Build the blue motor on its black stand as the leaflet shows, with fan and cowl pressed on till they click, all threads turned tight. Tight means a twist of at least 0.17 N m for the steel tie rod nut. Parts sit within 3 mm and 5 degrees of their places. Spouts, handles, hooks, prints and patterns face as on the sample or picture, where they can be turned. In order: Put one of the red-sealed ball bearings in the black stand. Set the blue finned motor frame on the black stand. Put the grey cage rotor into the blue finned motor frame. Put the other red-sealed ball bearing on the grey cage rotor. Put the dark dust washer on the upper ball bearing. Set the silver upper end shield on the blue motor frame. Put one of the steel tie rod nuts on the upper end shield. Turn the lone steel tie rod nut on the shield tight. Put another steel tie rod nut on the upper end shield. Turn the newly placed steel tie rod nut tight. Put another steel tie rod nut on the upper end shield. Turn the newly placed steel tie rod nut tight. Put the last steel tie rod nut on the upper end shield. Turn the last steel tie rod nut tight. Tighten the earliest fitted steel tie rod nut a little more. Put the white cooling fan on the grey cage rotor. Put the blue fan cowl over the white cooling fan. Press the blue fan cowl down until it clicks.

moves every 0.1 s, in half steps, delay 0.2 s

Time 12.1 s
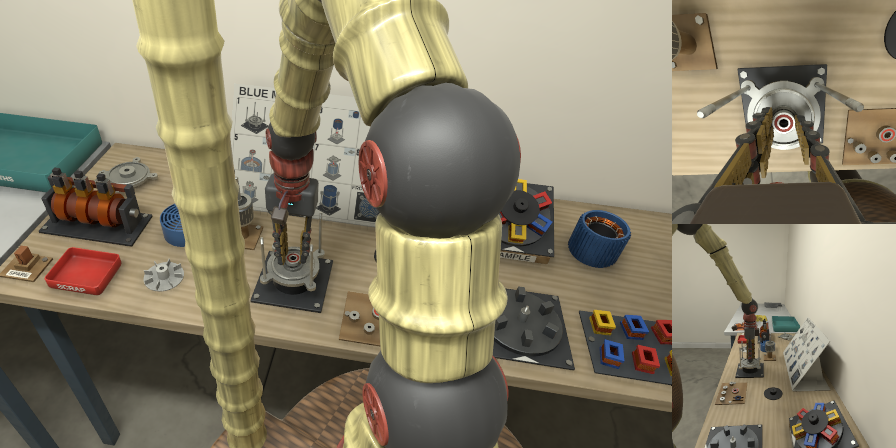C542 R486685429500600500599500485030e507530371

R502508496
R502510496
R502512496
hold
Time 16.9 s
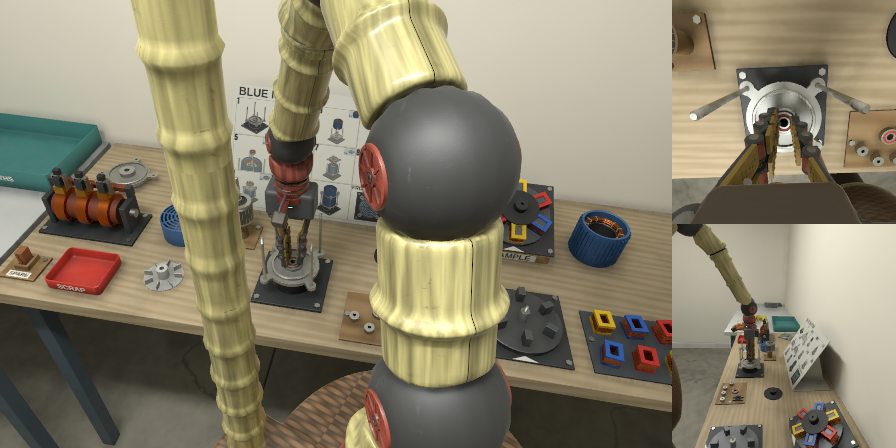C542 R486686429500600501599500485016e506531372

hold
hold
hold
hold
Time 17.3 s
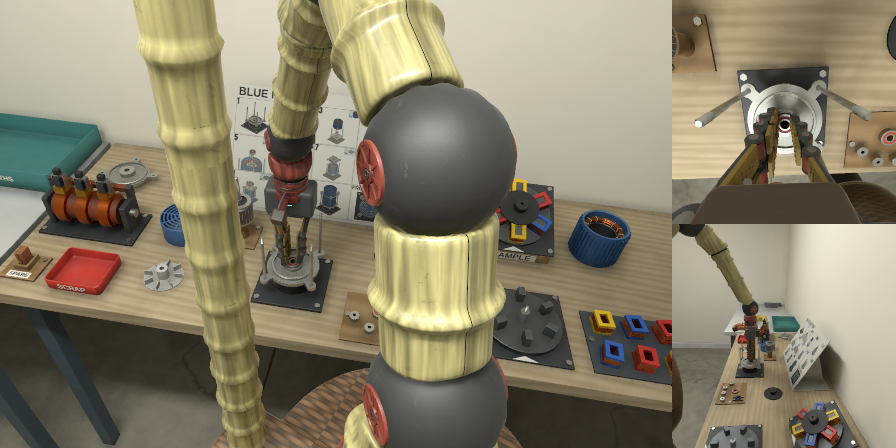C542 R486686430500600500599500485016e506531372

R502488492
R501474494
R501448498
R502426496
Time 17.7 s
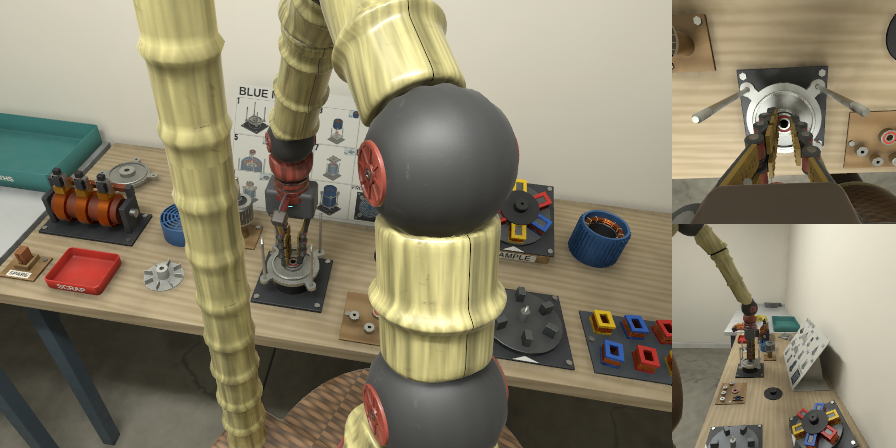C542 R486686429500600500599500485016e507530371

R502404496
R502390496498500499540
R511384501498500499540
R528392503498500499540
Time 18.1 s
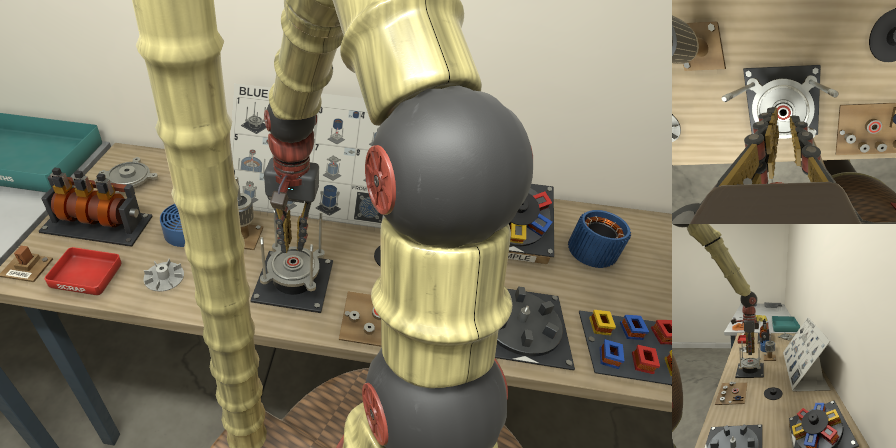C542 R486670429500600501599500485016e510520361

R562422508500502500540
R593456513500502500540
R614484516498500499540
R618492517498500499540
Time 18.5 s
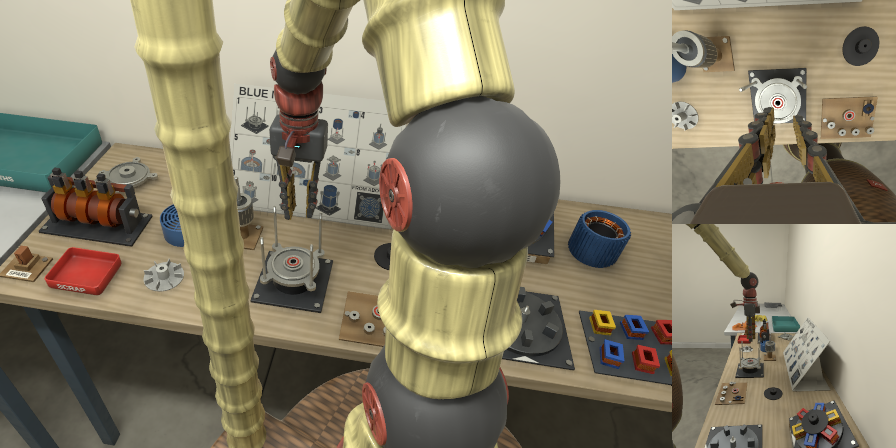C542 R494652430500600501599500484034e518513353

R618496517500500500540
R618496517501500498540
R619496516501500498540
R619496516501500498540
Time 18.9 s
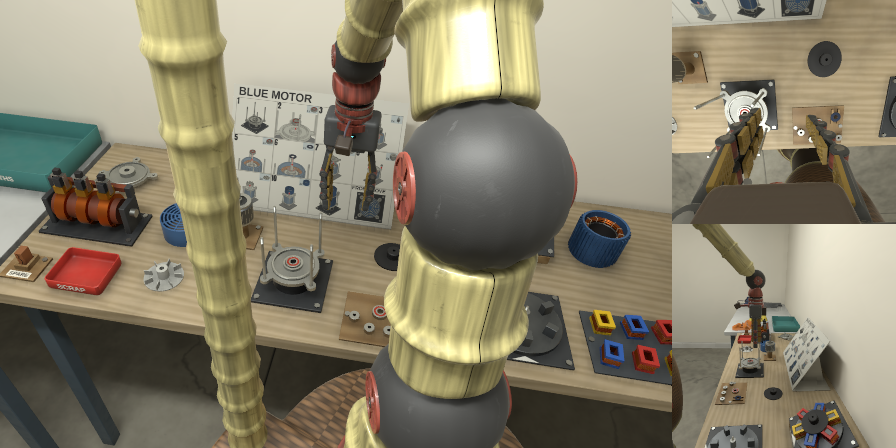C542 R518651434499600500599501484069e527513354

R618498517501500498540
R618498517500500496539
R618498517
R619498516
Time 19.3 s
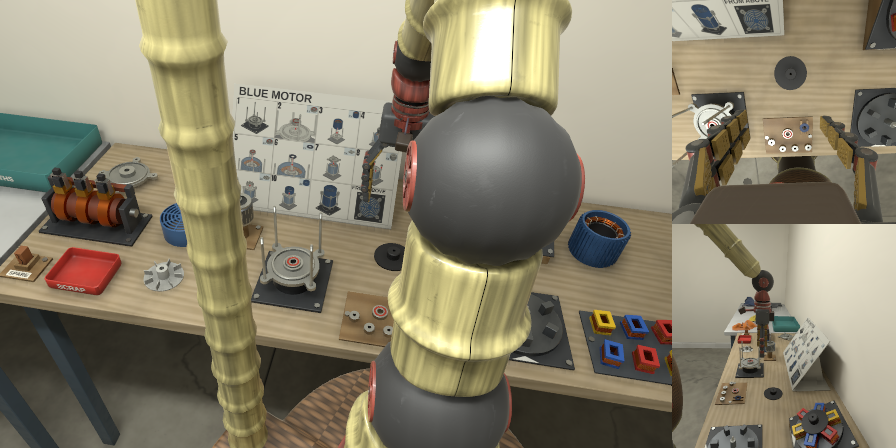C542 R541651438499600500599501484104e536515357

R619498516501500498500
R619496516
R619496516
R618498517
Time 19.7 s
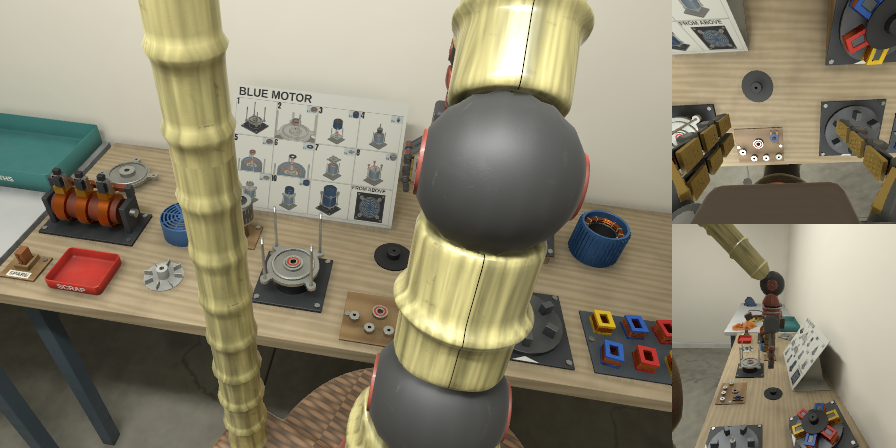C542 R565651442499600500599501484130e546518361

R616498517
R616498517
R618496517
R617496515
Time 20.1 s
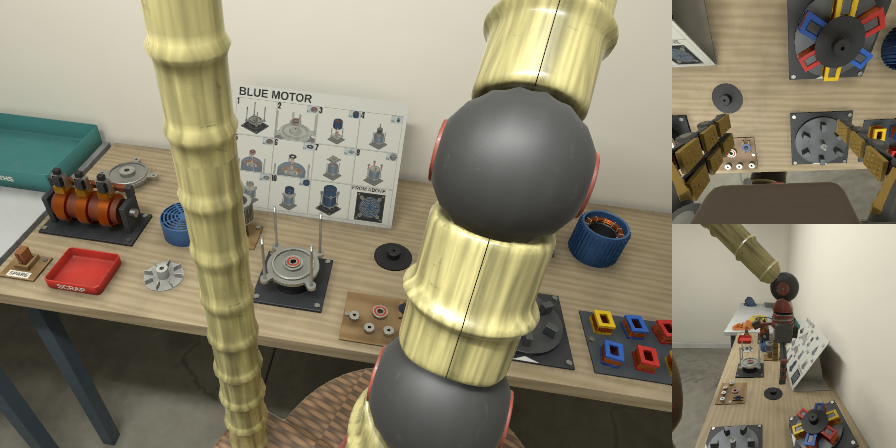C542 R586651446499600500599501484130e554521365

R617498515
R616496517
R616498517
R616496517
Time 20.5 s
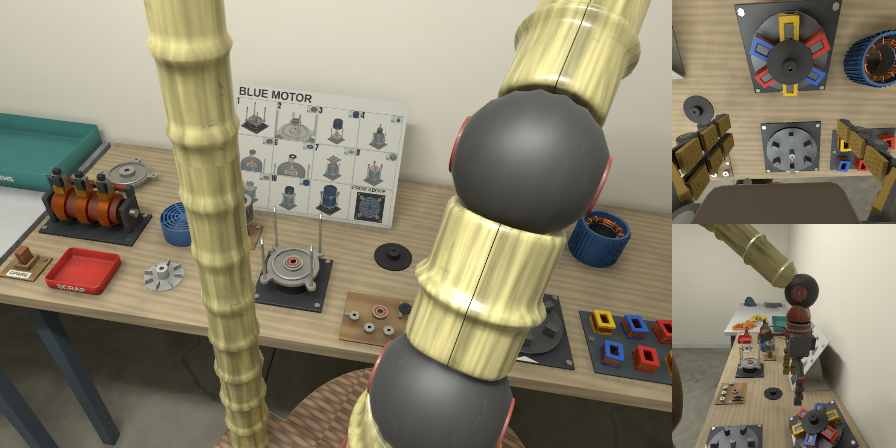C542 R609651450499600500599501485130e566528369

R615498514
R614496516
R614496516
R614500516
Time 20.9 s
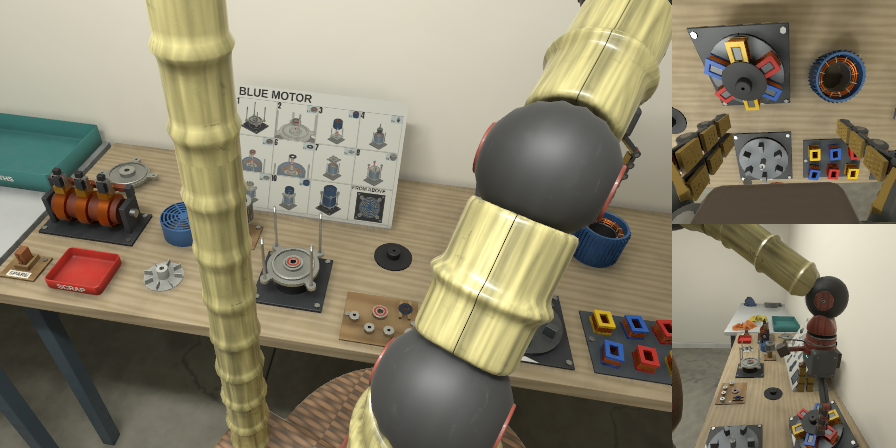C542 R636651454499600500599501484130e581541375

R606520514
R588546513
R554572509
R521584502
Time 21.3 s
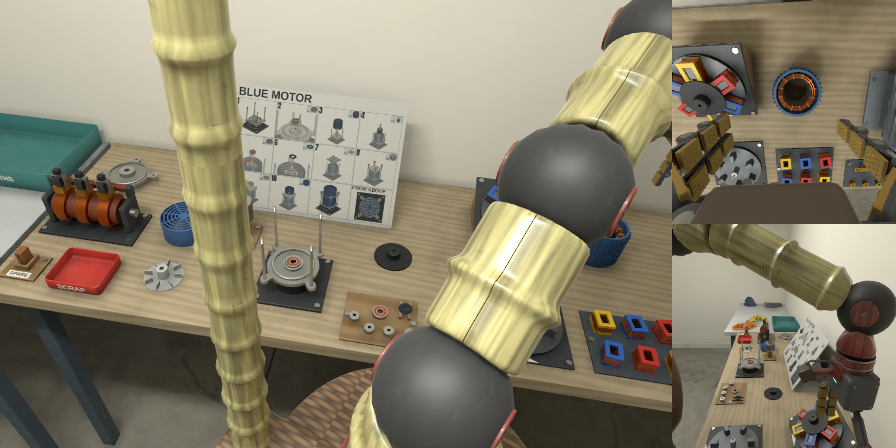C542 R659653458499600500599501484130e595558380

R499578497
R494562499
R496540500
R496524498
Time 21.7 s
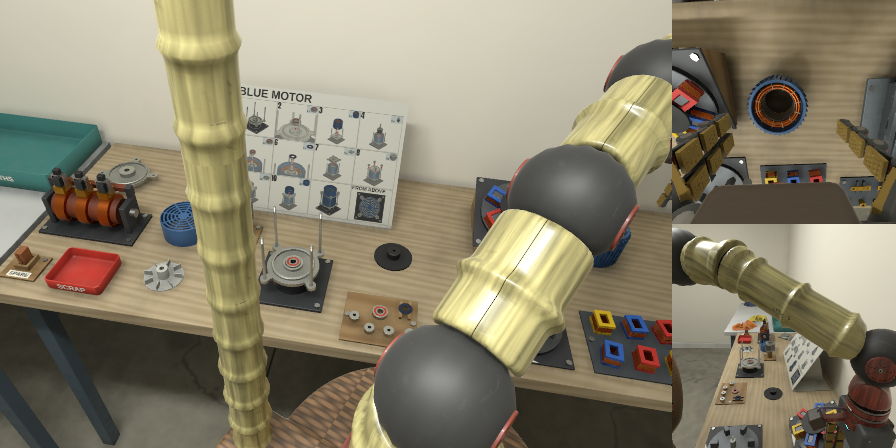C542 R664669458499600500599501484130e598567382

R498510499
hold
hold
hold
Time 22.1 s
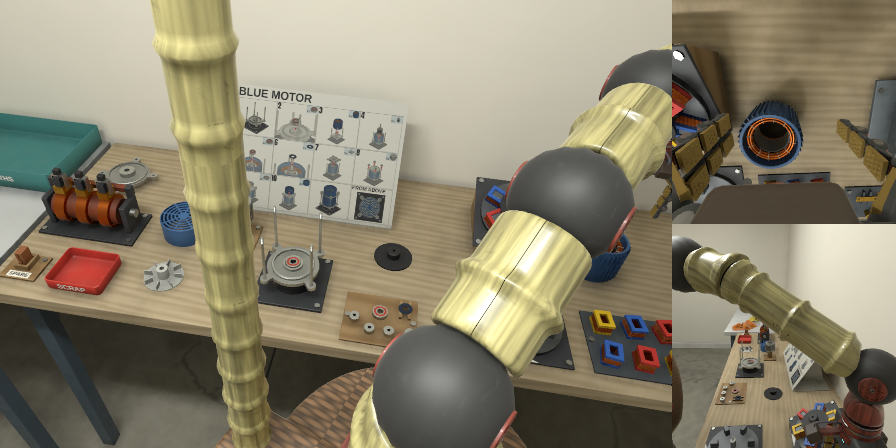C542 R664675459500600500599500484130e598569383

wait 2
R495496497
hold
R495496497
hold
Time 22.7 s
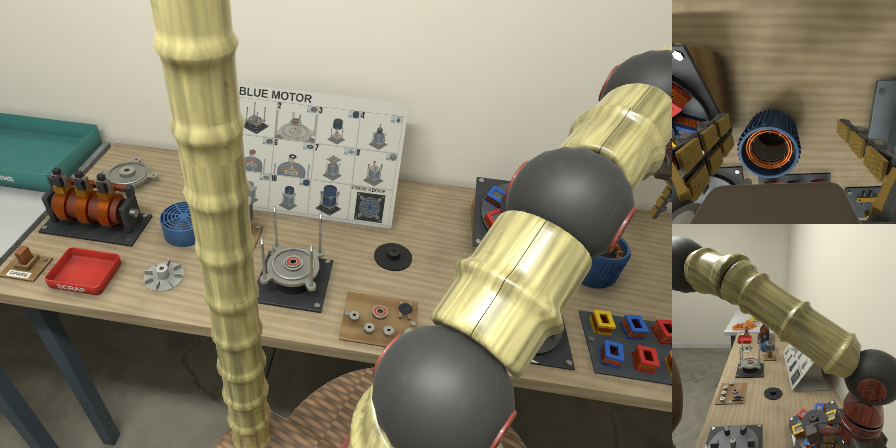C542 R663675459500600500599500484130e598568383

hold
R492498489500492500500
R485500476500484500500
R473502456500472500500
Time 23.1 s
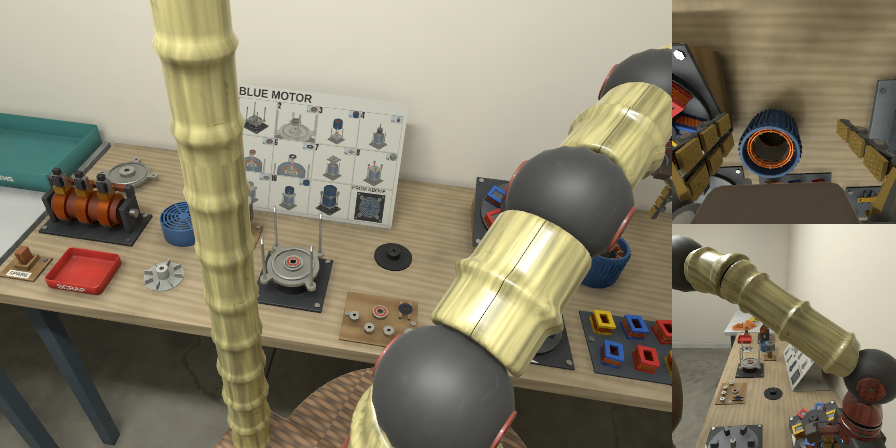C542 R663675458500600500599500486130e598568383

R465504443500462500500
R461512438500454500500
R464522444500454500500
R476544464500468500500
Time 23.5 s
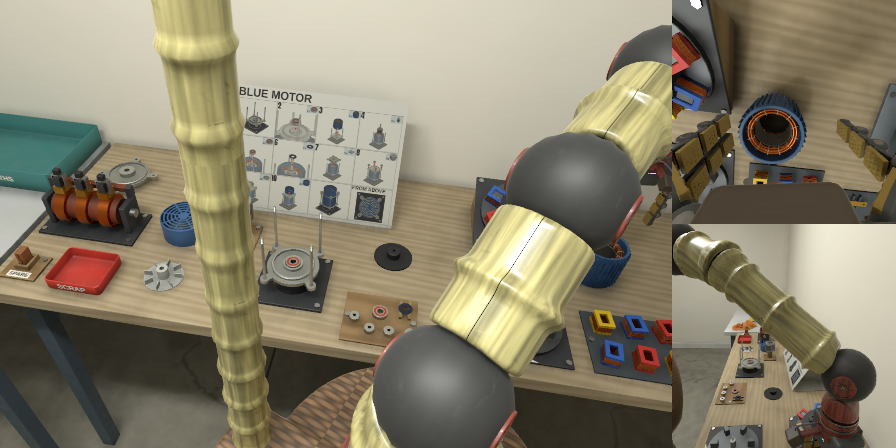C542 R657677448500600500599500511130e595557377

R491560484500486500500
R497560496
R500544500
R498524499500500500500
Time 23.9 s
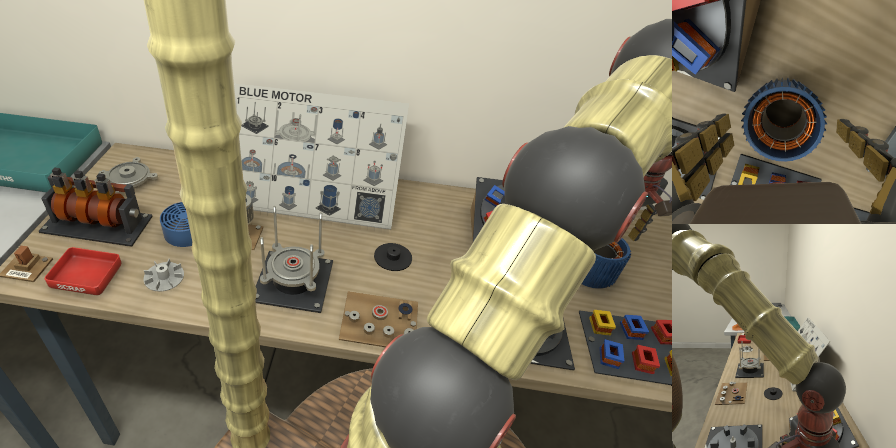C542 R654688444500600500597500526130e595560377

R496514495500500500468
R497504496
hold
hold
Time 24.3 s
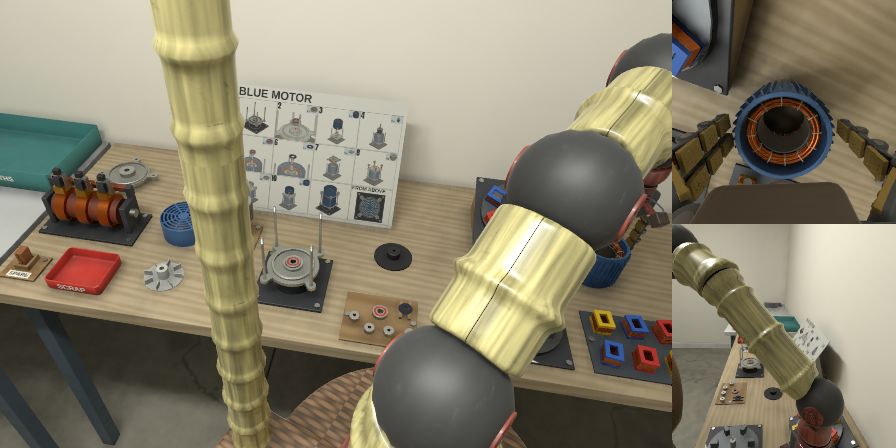C542 R654692443500600500597500526130e596562378

hold
hold
hold
hold
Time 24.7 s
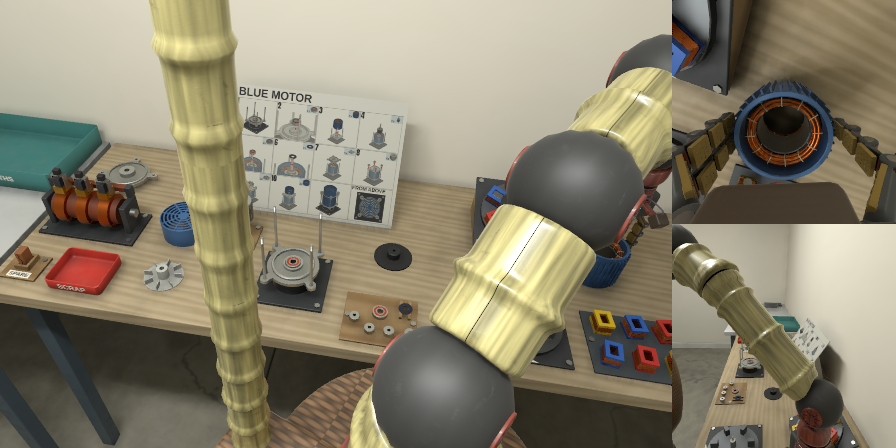C542 R654692443500600500597500526112e596562378

hold
hold
hold
hold
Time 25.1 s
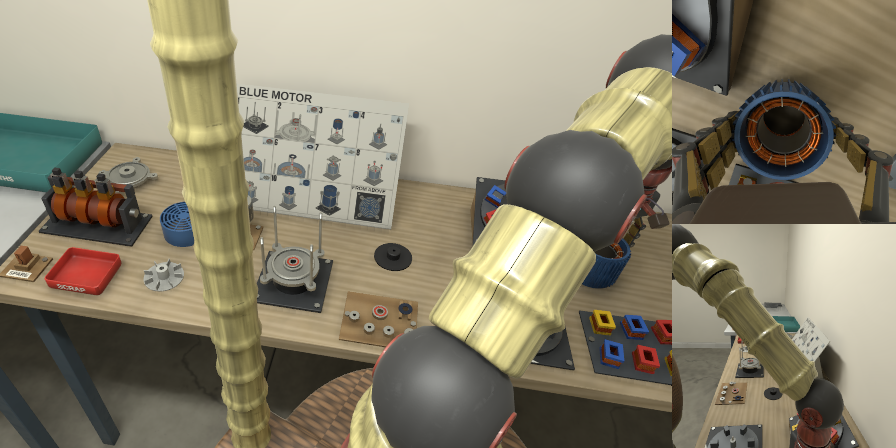C542 R654692443500600500597500526110e596562378

hold
hold
R498486499
R498472499
R498444499
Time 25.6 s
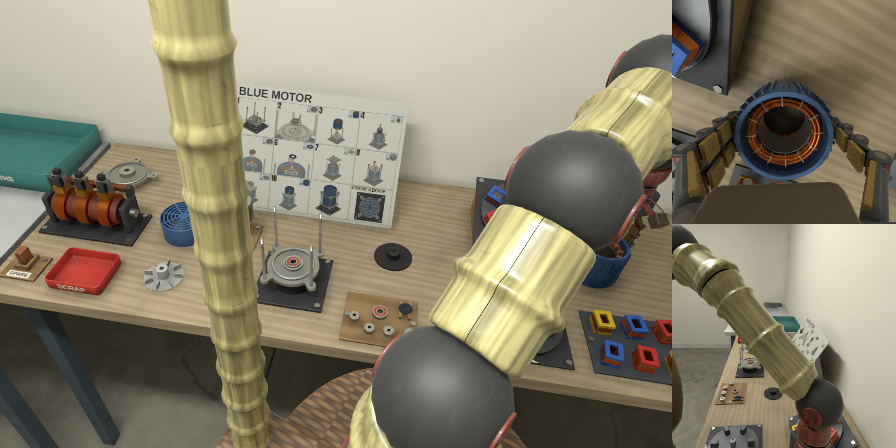C542 R654692443500600500597500526110e596562378

R500408500
R502374501501502498500
R500350500501506498500
R498348499501506498500
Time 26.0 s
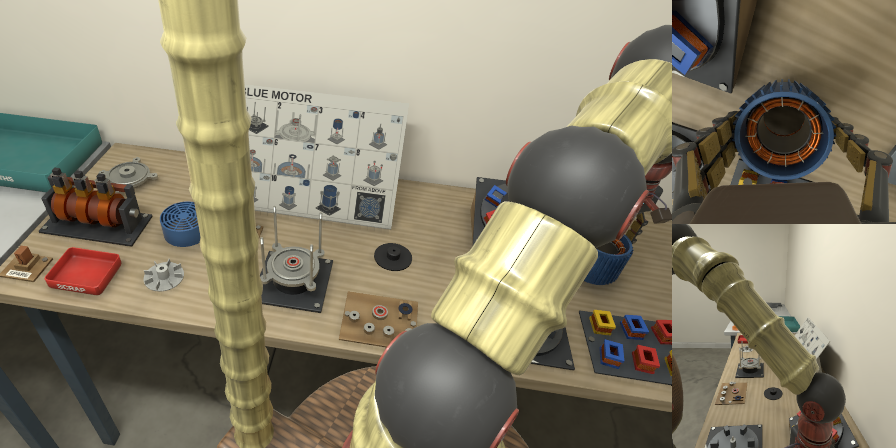C542 R654684443499600500597501526110e593554375

R499354502501506498500
R490366502500506500500
R477374501500508500500
R440402497501508498500
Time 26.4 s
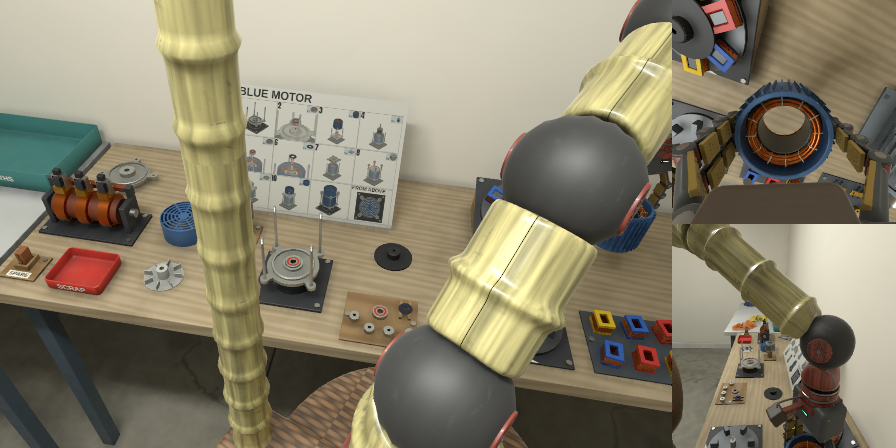C542 R654658443500600500598500521110e588542370

R406434493501506498500
R380466488500506500500
R378476491500506500500
R380484491499506502500
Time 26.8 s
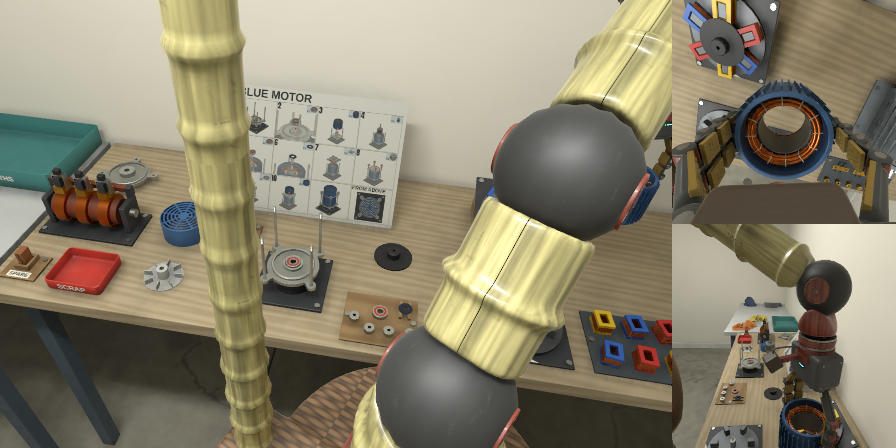C542 R640644442501600500599499516110e577530365

R383488490499506502500
R385486491501506503500
R383484490501506503500
R383482490502506501500
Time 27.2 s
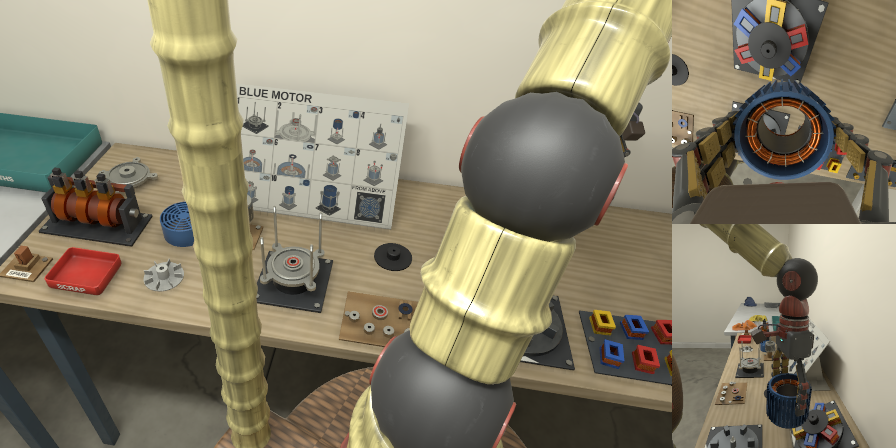C542 R616644440501600500599499512110e564522361

R382484487499508502500
R381484489499508502500
R384486488499506502500
R384486488500506500500
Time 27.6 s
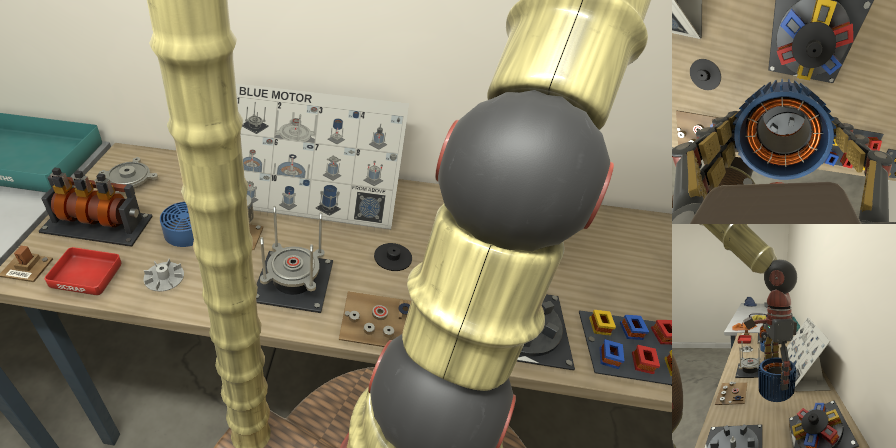C542 R592643438501600500600499506110e552516356

R384484488501506503500
R384484488501506503500
R384486488499506502500
R384486488499506502500
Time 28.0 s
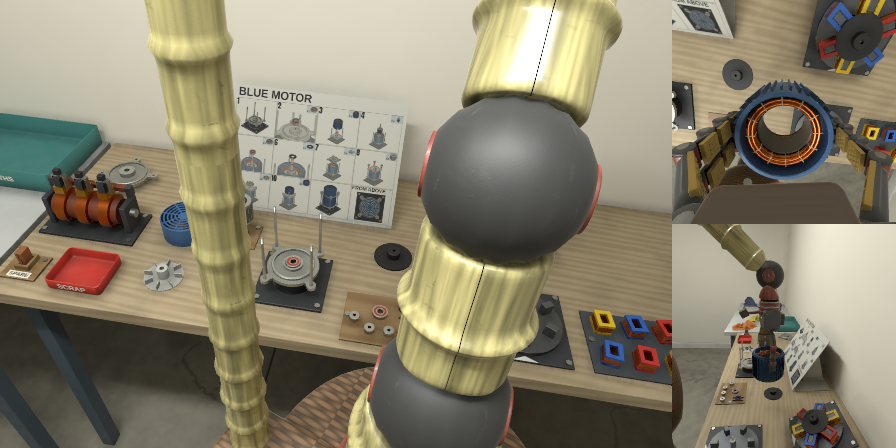C542 R568643436501600501600499502110e542512351

R383486490501506503500
R384486488501506503500
R384486488499506502500
R384484488499506502500
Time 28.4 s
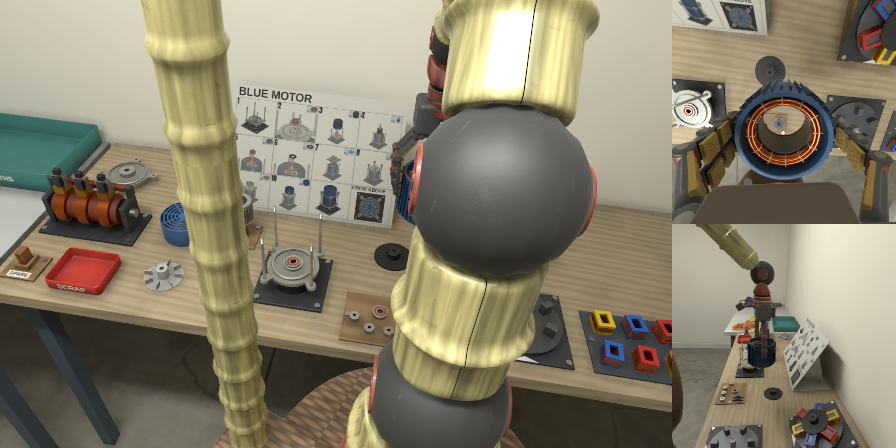C542 R544644434501600500600499497110e533511348

R383486490502506501500
R383484490502506501500
R384486488499506502500
R384486488499506502500
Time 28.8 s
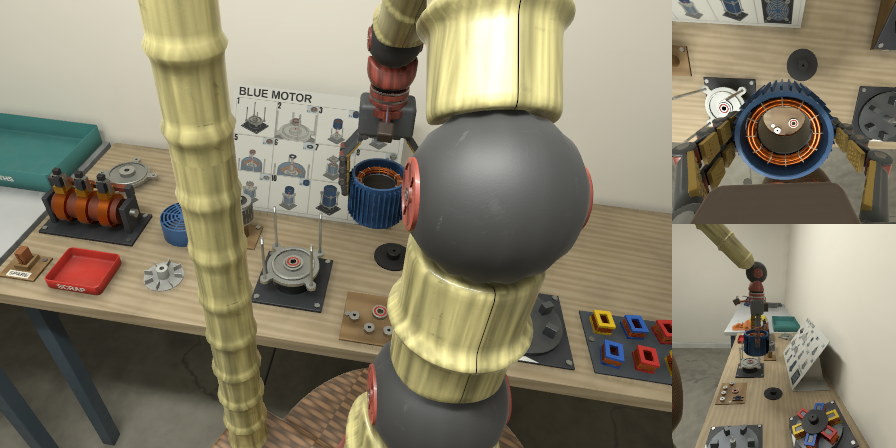C542 R520643432501600501600499492110e525510347

R384488488501506503500
R389500491501506503500
R403520491501506503500
R438556494
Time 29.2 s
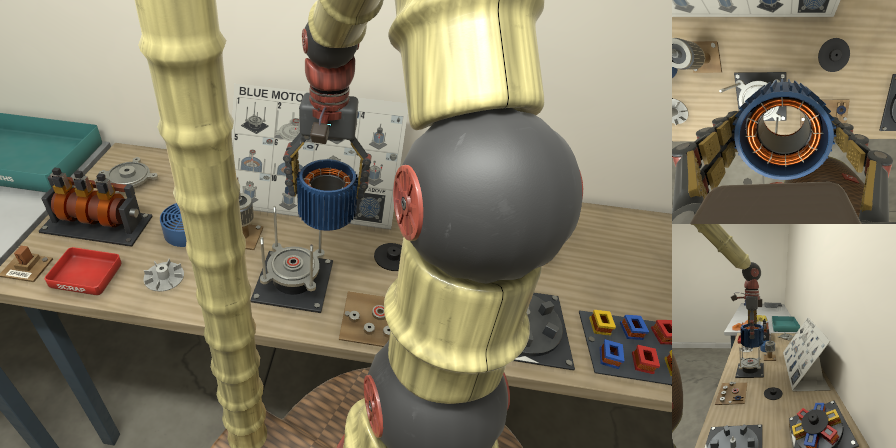C542 R496644430501600500599499487110e517511348

R474582498
R498586499
R505572498
R503554499
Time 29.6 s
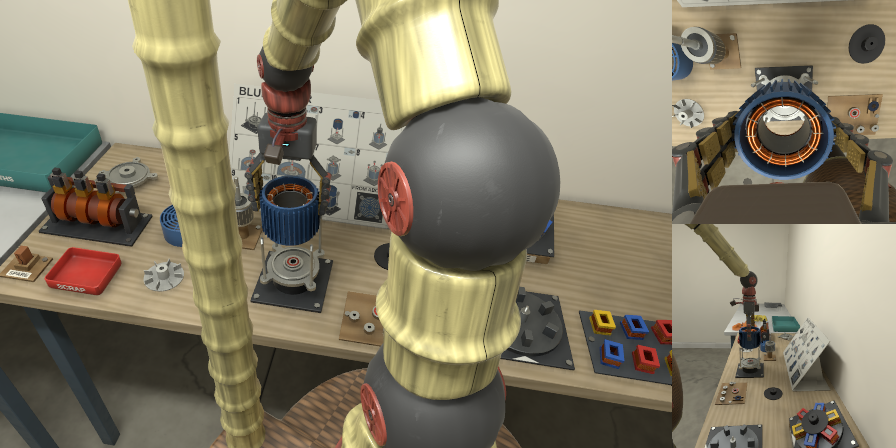C542 R485659429500600500599500485110e511518357

R500542496
R499526497
R502512496
hold
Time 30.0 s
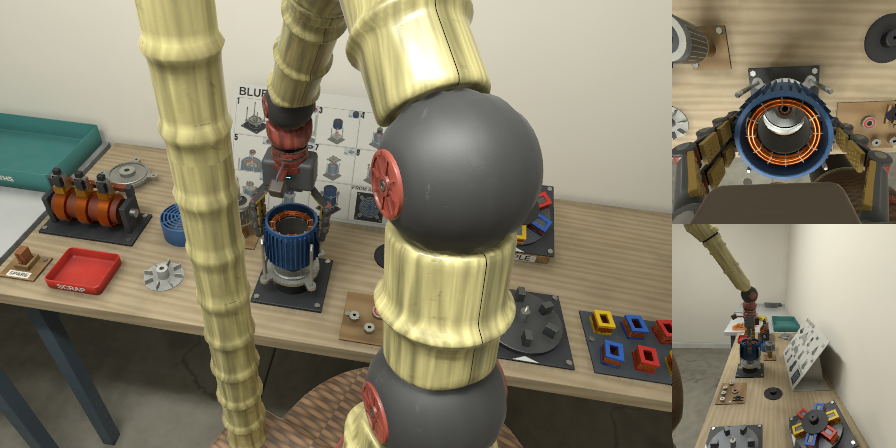C542 R485671429500600500599500485110e509522362

hold
hold
R499486497
hold
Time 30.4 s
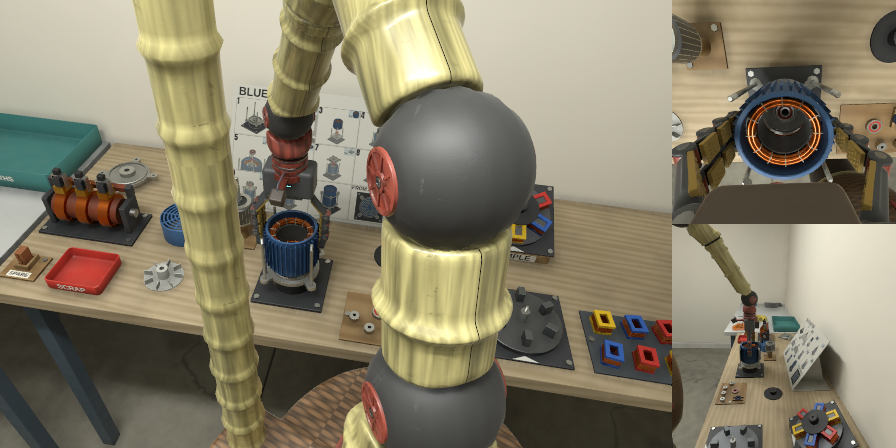C542 R486675429500600500599500485110e509524364

hold
hold
R504484497
hold
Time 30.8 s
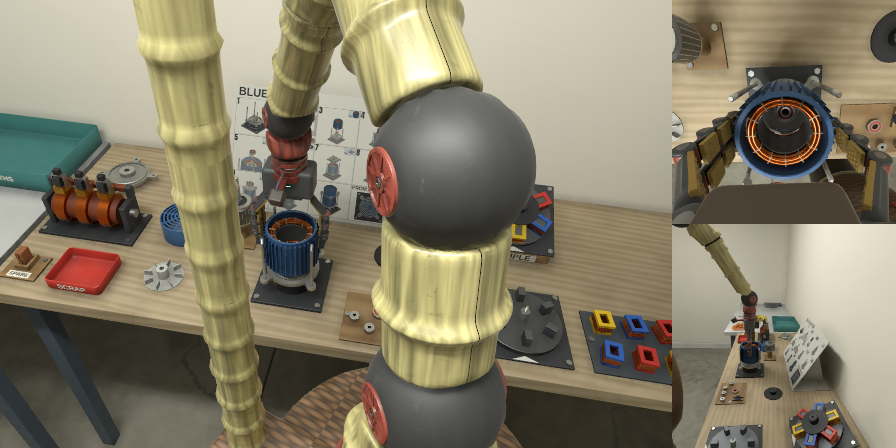C542 R485675429500600500599500485110e509524364

hold
hold
hold
R500490496
R501494494
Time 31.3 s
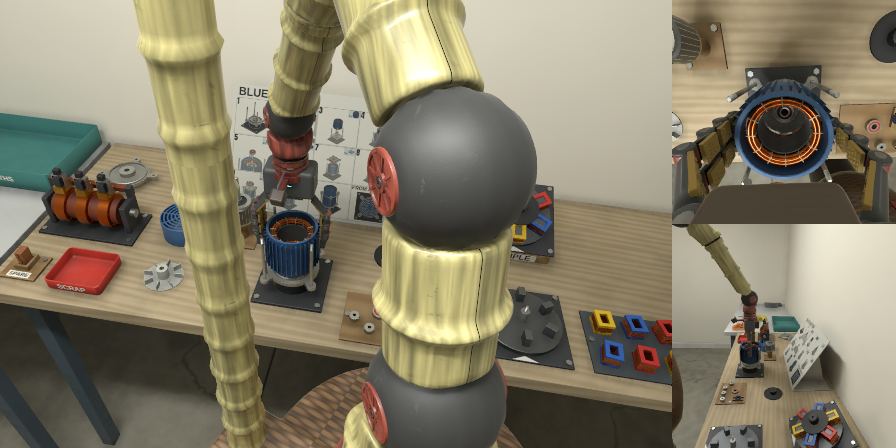C542 R486675429500600500599500485110e509524364

R501496494500502500500
R502496496
R501496498
R502496496
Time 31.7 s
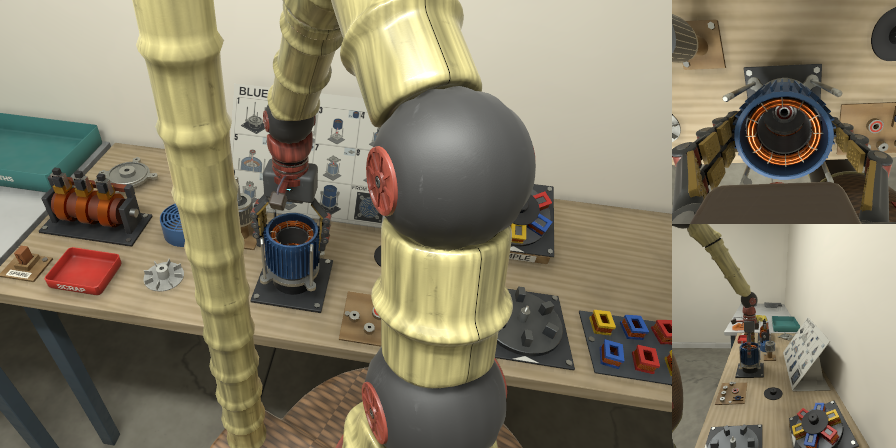C542 R486677428500600500599500484110e509525365

R502494496
R502496496
R500496496
R500496496
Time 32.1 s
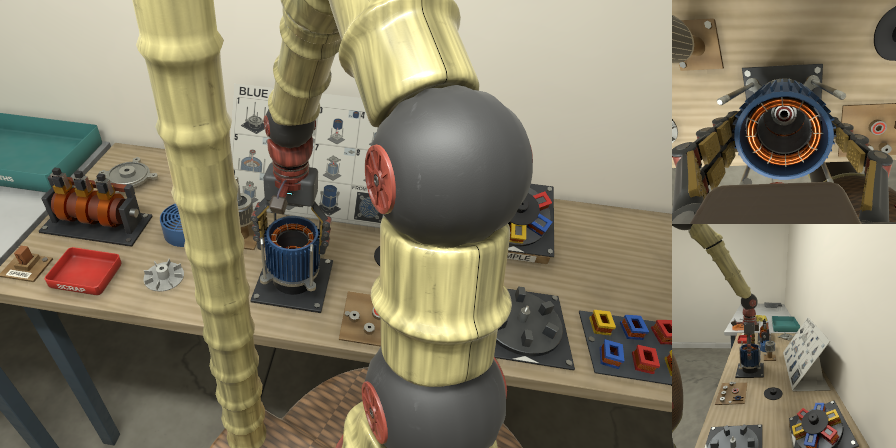C542 R486679428500600500599500484110e508526366

R500502496
R501504494
hold
hold
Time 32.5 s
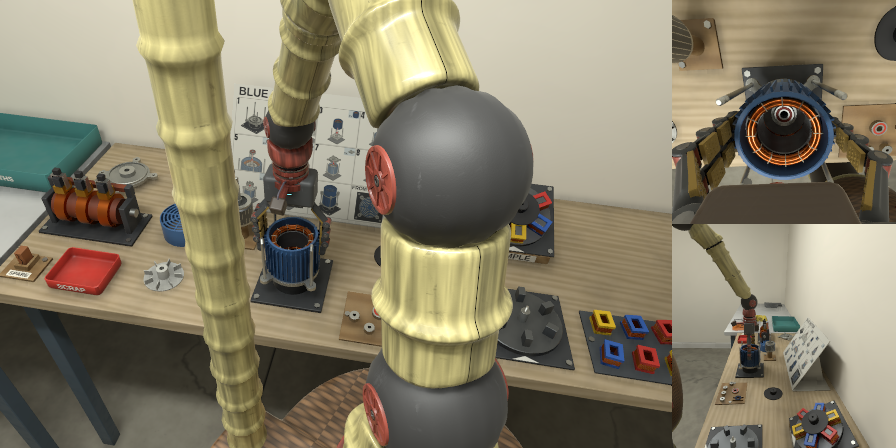C542 R486679428500600500599500485110e508527367

R503502495
R503498495
R501494494
R501504494500500500514
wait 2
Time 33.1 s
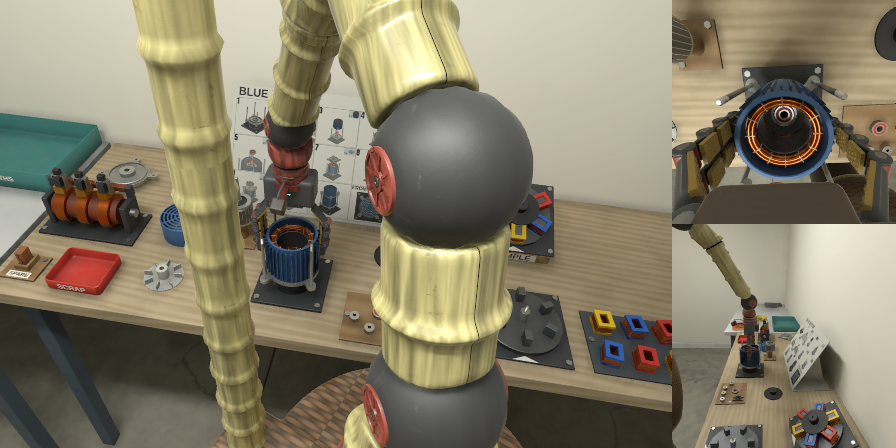C542 R486679428500600500599500484110e508527366

hold
hold
hold
R502494496
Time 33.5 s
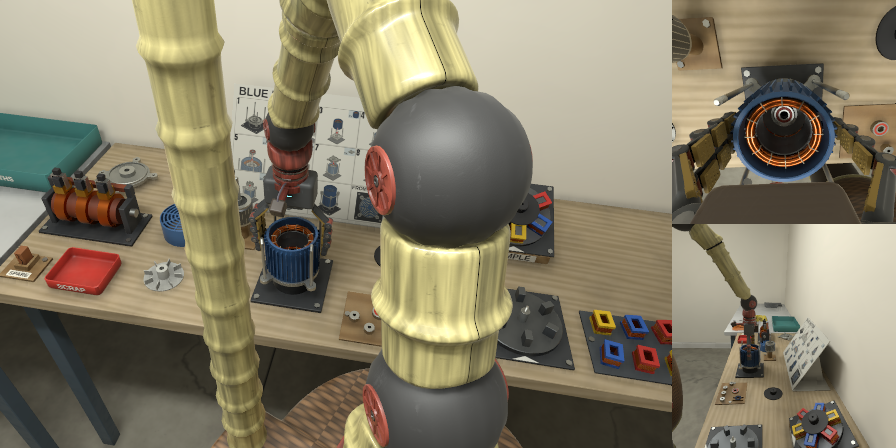C542 R486680428500600500599500484124e508527367

R502486496
R502476496
R500458496
R499438497500500500460
